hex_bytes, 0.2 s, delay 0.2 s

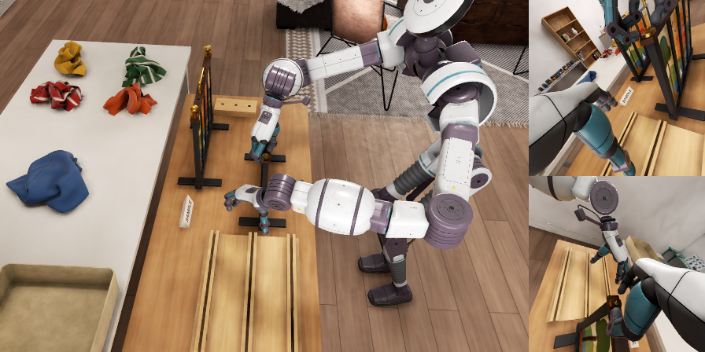R 45 1092 1293, 0 100 0, -52 1 -85, 19, tips 24 30 134, 25 86 135, 9 54 93. L -1 1199 1119, -6 100 5, 76 8 -65, 119, tips 21 13 152, 34 -129 154, 9 -130 155. Base. Camera 1453, 3 67 74, 100 -4 0

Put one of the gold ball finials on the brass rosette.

7E97F271E7EE800800D147FF7F280080080C8008008008008E182D6CB80080080018B8007A88047FF8678087FF8547FF800800800
